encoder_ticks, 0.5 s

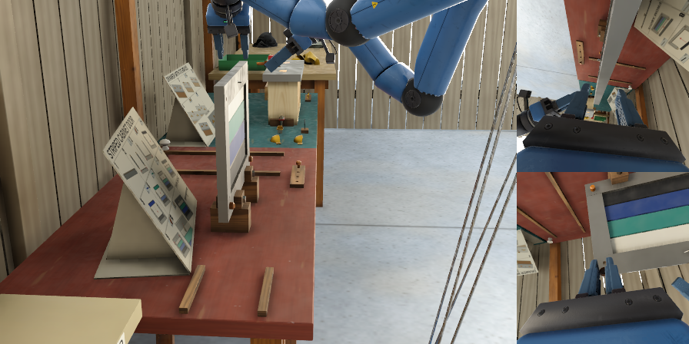R joints 38 11 124 28 -91 -25, 533 -438 352, 77 -1 -64, 2 100 0, 15. L joints -33 59 54 29 -92 -50, 612 -263 406, 0 -58 -82, 100 -1 1, 48. Torso joints 703. Base. Camera 431 1147 555, 8 -95 -30, -100 -8 -1
2480,2174,3456,2362,1012,1761,15,1668,2724,2667,2375,999,1475,48,703,0,0,2048

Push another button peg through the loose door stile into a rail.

2468,2179,3431,2353,1033,1758,0,1668,2725,2666,2375,1000,1475,48,703,0,0,2048
